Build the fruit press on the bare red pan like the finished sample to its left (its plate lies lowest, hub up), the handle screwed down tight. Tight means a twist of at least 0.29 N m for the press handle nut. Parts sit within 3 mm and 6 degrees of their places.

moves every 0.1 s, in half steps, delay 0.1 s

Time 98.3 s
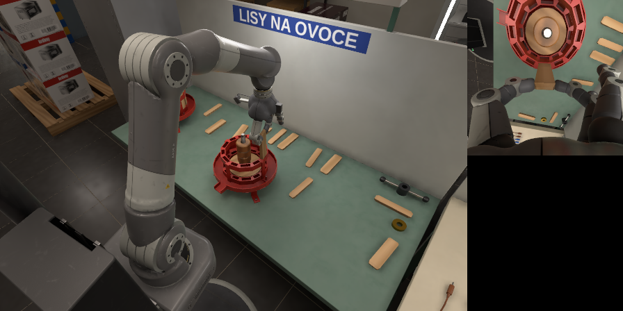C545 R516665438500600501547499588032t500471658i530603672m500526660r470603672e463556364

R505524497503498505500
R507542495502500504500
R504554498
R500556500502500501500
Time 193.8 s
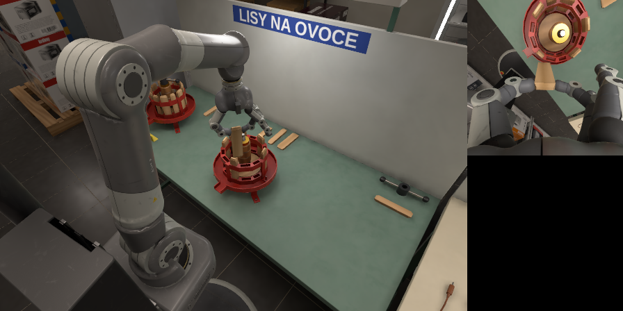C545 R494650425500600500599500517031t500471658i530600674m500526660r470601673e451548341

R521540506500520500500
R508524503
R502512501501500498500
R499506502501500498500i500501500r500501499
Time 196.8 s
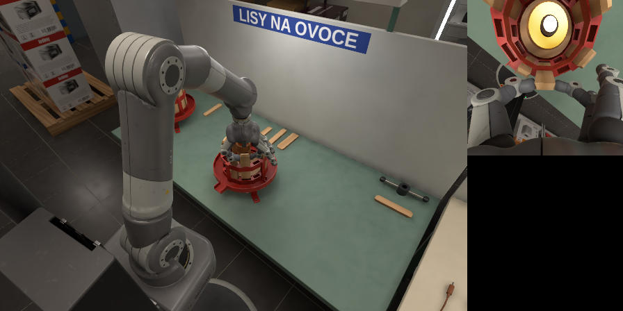C545 R498681426502600502600498504032t500471658i530602673m500526660r470602672e462552354

hold
Rt500502499m500496498
Rt500501500m500499500
Rt500499500m500501500
Rt500498500m500502500
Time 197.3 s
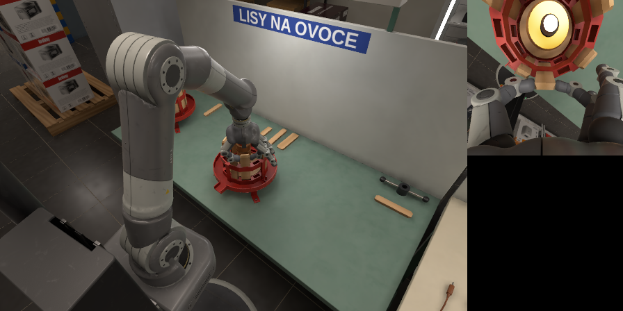C545 R498681426502600502600498504033t500471658i530602673m500526661r470602672e462552354

Rt500496500m500503500
Rt500497500
Rt500499500i500504498r500504498
Ri500513492r500512493
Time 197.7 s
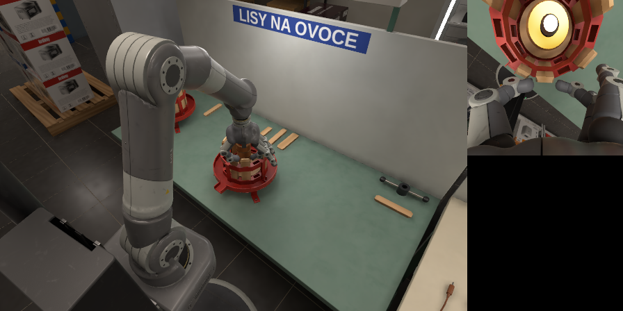C545 R498681426502600502600498504038t500468658i530602673m500529661r470602672e462552354

Ri500516489r500517489
Ri500514490m500501499r500516489
Ri500511491r500511492
Ri500507494r500506495
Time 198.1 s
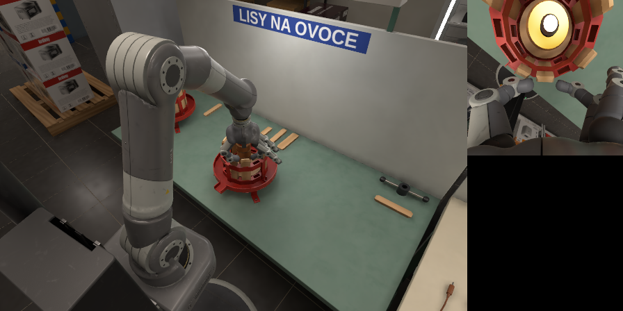C545 R498681426502600502600498504039t500468658i530618662m500530660r470620661e462552354

Rr500503497
R500496500i500502498
R502478501r500504496
R507460511500502500500i500501499r500503497
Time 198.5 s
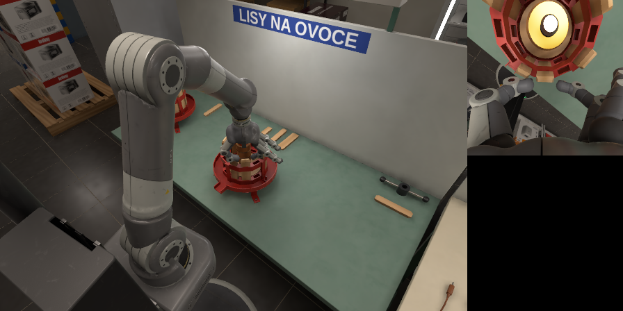C545 R498681426502600502600498504039t500468658i530624658m500530660r470620661e462552354

R524444534500510500500
R541438561500518500500
R552438576499522502500r500503497e536518536
R552440579499522502500
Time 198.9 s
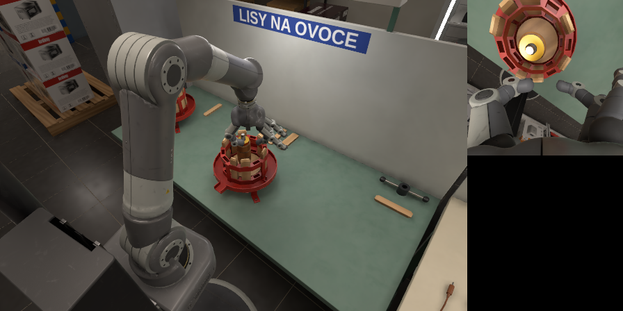C545 R505668435502600502600498494039t500468658i530624657m500530660r470619662e462553355

R555454576500524500500r500503497
R549476574500524500500r500506495
R544506570500522500500
R543534565500522500500r500505496
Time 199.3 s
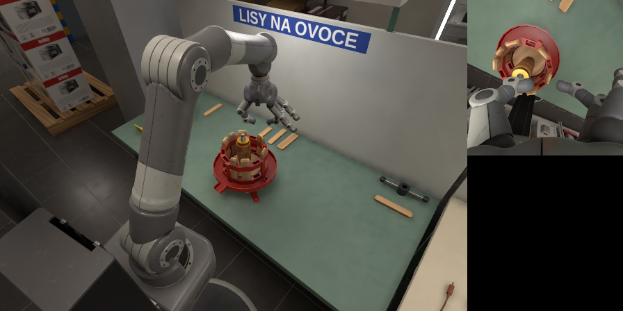C545 R516660452501600501597499476039t500468658i530624657m500530660r470620661e471559366

R539564561500524500500r500503497
R537586557500524500500
R533596554503522500500
R533600554503522500500
